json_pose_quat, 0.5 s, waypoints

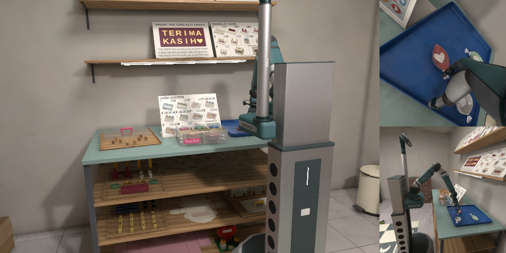R 535 -90 52, -38 1 -93, 92 -11 -37, 50, tips 15 2 125, 15 92 126, 6 43 74. Base. Camera -1102 785 466, 94 -25 -22, -26 -96 -3
{"arm": {"position": [0.535, -0.090, 0.052], "rotation": [0.132, -0.733, -0.653, 0.139], "gripper": 0.050, "thumb": [0.015, 0.002, 0.125], "index": [0.015, 0.092, 0.126], "middle": [0.006, 0.043, 0.074]}, "base": [0.000, 0.000, 0.000]}

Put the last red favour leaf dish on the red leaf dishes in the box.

{"arm": {"position": [0.588, -0.067, 0.078], "rotation": [0.046, -0.753, -0.655, 0.048]}}
